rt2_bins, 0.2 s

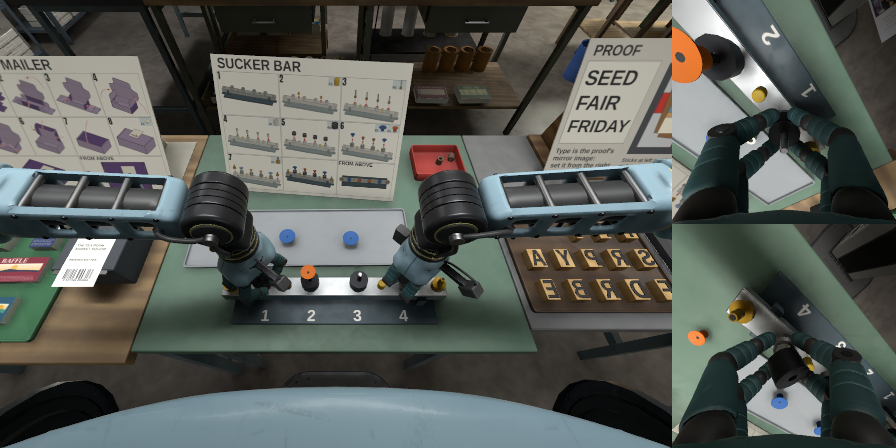R 311 -132 81, 0 0 -100, -69 73 0, 15, tips 19 -16 131, 19 15 131, -19 15 131, -19 -15 131. L 311 138 80, 0 0 -100, -78 62 0, 7, tips 20 11 130, 19 -12 130, -19 -11 130, -19 12 129. Base. Head 0 57. Camera 125 1 562, 54 0 -84, 0 -100 0

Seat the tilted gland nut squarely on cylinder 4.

0 128 128 128 127 128 62 195 128 127 128 128 129 128 128 129 128 128 127 128 128 128 128 128 128 62 235 128 132 129 128 121 130 128 122 130 128 134 130 128 128 128 128 128
